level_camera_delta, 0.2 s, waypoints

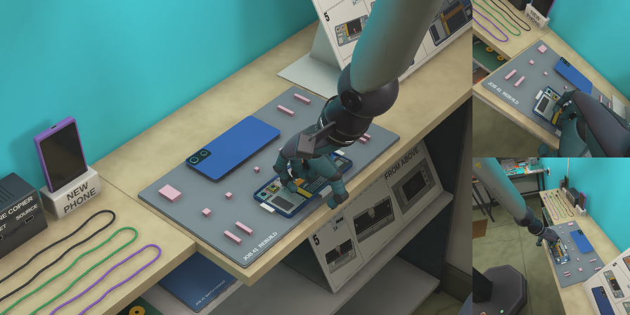R 62 805 854, 12 99 -12, -73 17 67, 40, tips 16 9 115, 15 84 117, 6 44 74, -9 40 66, -21 39 60. Camera 834, -4 64 76, 100 6 0

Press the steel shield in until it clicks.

R494494494500500500499t500500499i500500499m500500500r500500499l500500500
